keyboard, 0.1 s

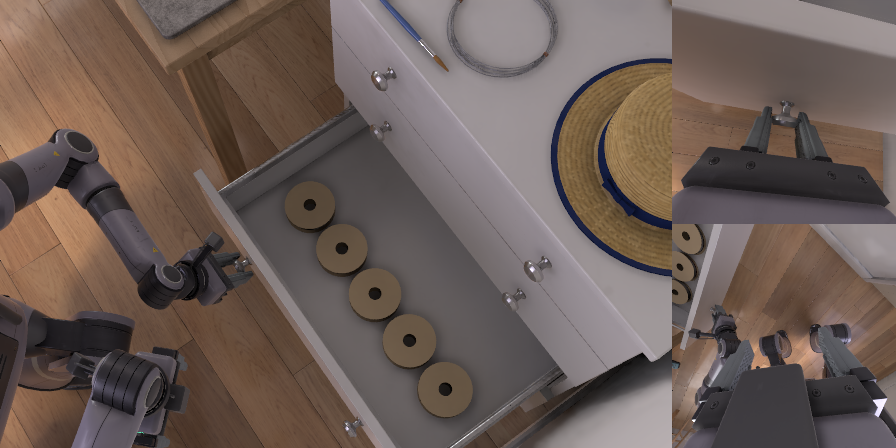R -265 1152 125, 0 100 0, -18 0 -98, 94. L -225 1498 410, 49 79 36, 58 1 -81, 34. Camera 1568, -3 95 31, 100 3 0

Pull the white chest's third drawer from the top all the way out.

L> a8 s6 x34
